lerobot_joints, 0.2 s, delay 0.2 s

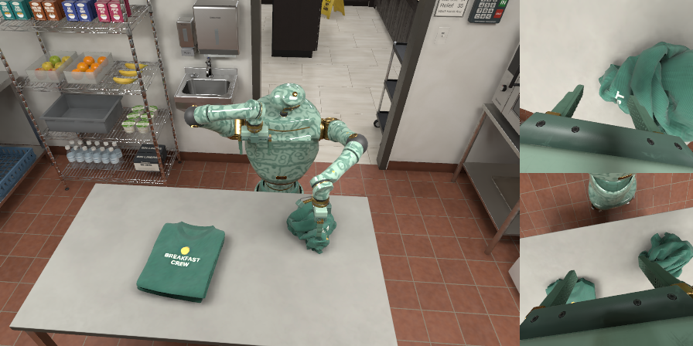R joints 150 35 -90 106 -93 130 -151, 389 -135 313, 0 0 -100, 0 100 0, 110. L joints 129 15 -117 65 140 -91 160, 662 127 132, 17 1 -99, -99 1 -17, 79. Torso joints 204. Base. Camera 1648 -96 1297, -75 -1 -66, -1 100 0
{"right_j1.pos": 150.0, "right_j2.pos": 35.0, "right_j3.pos": -90.2, "right_j4.pos": 105.7, "right_j5.pos": -93.5, "right_j6.pos": 130.2, "right_j7.pos": -151.2, "right_grip.pos": 100, "left_j1.pos": 129.3, "left_j2.pos": 15.4, "left_j3.pos": -117.4, "left_j4.pos": 65.2, "left_j5.pos": 139.9, "left_j6.pos": -90.8, "left_j7.pos": 160.0, "left_grip.pos": 72, "t1.pos": 204.3, "forward.pos": 0.0, "left.pos": 0.0, "turn_left.pos": 0.0}

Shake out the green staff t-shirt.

{"right_j1.pos": 150.0, "right_j2.pos": 35.0, "right_j3.pos": -90.2, "right_j4.pos": 105.6, "right_j5.pos": -93.5, "right_j6.pos": 130.2, "right_j7.pos": -151.2, "right_grip.pos": 100, "left_j1.pos": 124.1, "left_j2.pos": 10.0, "left_j3.pos": -116.7, "left_j4.pos": 54.6, "left_j5.pos": 143.1, "left_j6.pos": -94.4, "left_j7.pos": 157.1, "left_grip.pos": 52, "t1.pos": 204.2, "forward.pos": 0.0, "left.pos": 0.0, "turn_left.pos": 0.0}
